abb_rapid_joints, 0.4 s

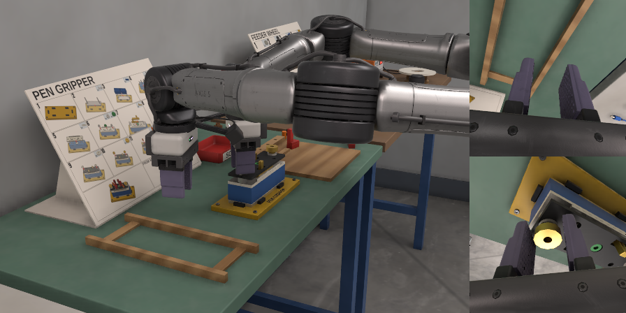R joints 96 19 -102 85 96 -81 -137, 568 -48 100, 0 0 -100, 38 -93 0, 33. L joints 99 28 -104 71 101 -84 39, 644 187 138, 0 0 -100, 5 100 0, 31. Torso joints 285. Base. Camera 379 1118 518, 16 -93 -32, -99 -17 0
T_ROB_R: MoveAbsJ [95.6,18.8,-101.8,84.6,96.4,-80.8,-137.4], vmax, fine, tool0;
T_ROB_R: g_MoveTo 33.0;
T_ROB_L: MoveAbsJ [99.3,27.6,-104.1,71.1,100.9,-83.7,39.1], vmax, fine, tool0;
T_ROB_L: g_MoveTo 30.7;
Set_torso [285.1];
Set_base [0.0,0.0,0.0];

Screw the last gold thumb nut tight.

T_ROB_R: MoveAbsJ [95.6,18.8,-101.7,84.7,96.3,-80.9,-147.9], vmax, fine, tool0;
T_ROB_R: g_MoveTo 17.0;
T_ROB_L: MoveAbsJ [99.4,27.6,-104.0,71.1,101.0,-83.7,39.1], vmax, fine, tool0;
Set_base [0.0,0.1,0.0];
